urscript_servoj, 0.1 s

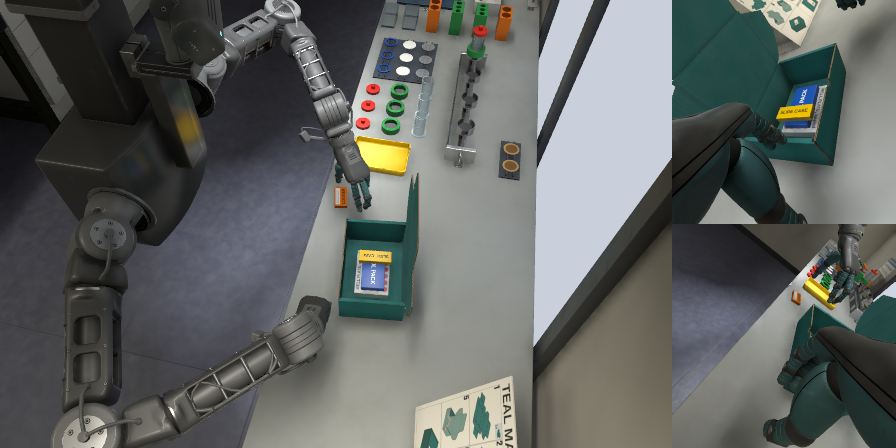R joints 55 72 -65 120 105 -63 -52, 399 -212 125, 0 -1 -100, -1 100 -1, 42, tips 15 19 124, 21 75 126, 4 76 125, -13 76 122. L joints 60 74 -75 134 63 -50 20, 411 183 121, 0 0 -100, -72 70 0, 95, tips 15 8 124, 24 -101 126, 6 -102 125, -10 -40 66. Torso joints 311. Base. Camera 577 -661 1178, -14 57 -81, 98 21 -2
servoj([0.9576, 1.2557, -1.1348, 2.0997, 1.8283, -1.0953, -0.9021]) # right
rq_move(143) # right
set_thumb([0.015, 0.019, 0.124]) # right
set_index([0.021, 0.075, 0.126]) # right
set_middle([0.004, 0.076, 0.125]) # right
set_ring([-0.013, 0.076, 0.122]) # right
servoj([1.0430, 1.2968, -1.3074, 2.3427, 1.0957, -0.8743, 0.3459]) # left
rq_move(3) # left
set_thumb([0.015, 0.008, 0.124]) # left
set_index([0.024, -0.101, 0.126]) # left
set_middle([0.006, -0.102, 0.125]) # left
set_ring([-0.010, -0.040, 0.066]) # left
set_torso([0.311])
set_base([0.000, 0.000, 0.0000])

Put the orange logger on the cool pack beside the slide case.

servoj([0.9589, 1.2548, -1.1349, 2.0992, 1.8264, -1.0976, -0.9006]) # right
set_thumb([0.015, 0.018, 0.125]) # right
set_index([0.021, 0.075, 0.125]) # right
set_ring([-0.013, 0.077, 0.122]) # right
servoj([1.0300, 1.3924, -1.3188, 2.2796, 1.4546, -0.7866, -0.2123]) # left
rq_move(2) # left
set_thumb([0.015, 0.009, 0.124]) # left
set_index([0.024, -0.102, 0.126]) # left
set_middle([0.007, -0.103, 0.125]) # left
set_base([0.000, 0.000, -0.0001])
